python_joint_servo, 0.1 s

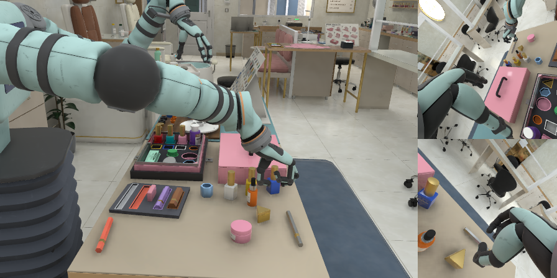R joints 79 46 -88 75 69 -63 93, 634 -208 83, -1 0 -100, 98 -22 -1, 12, tips 14 21 90, 15 55 91, 5 37 62. L joints 54 37 -3 102 112 -133 44, 516 204 309, 0 0 -100, -71 71 0, 81, tips 13 10 103, 18 -89 104, 3 -90 105. Torso joints 291. Base. Camera 331 -881 466, 20 91 -35, 98 -21 2
right.servo_j([1.378, 0.803, -1.540, 1.304, 1.207, -1.099, 1.631])
right.gripper.move(0.012)
right.move_thumb(0.014, 0.021, 0.090)
right.move_index(0.015, 0.055, 0.091)
right.move_middle(0.005, 0.037, 0.062)
left.servo_j([0.951, 0.651, -0.049, 1.778, 1.949, -2.318, 0.773])
left.gripper.move(0.081)
left.move_thumb(0.013, 0.010, 0.103)
left.move_index(0.018, -0.089, 0.104)
left.move_middle(0.003, -0.090, 0.105)
torso.move(0.291)
base.move(0.000, 0.000, 0.000)

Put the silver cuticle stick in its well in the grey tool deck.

right.servo_j([1.334, 0.768, -1.565, 1.122, 1.197, -0.925, 1.468])
right.gripper.move(0.009)
right.move_thumb(0.014, 0.025, 0.089)
right.move_index(0.015, 0.052, 0.090)
right.move_middle(0.005, 0.037, 0.061)
left.servo_j([0.947, 0.648, -0.049, 1.778, 1.945, -2.317, 0.770])
torso.move(0.292)
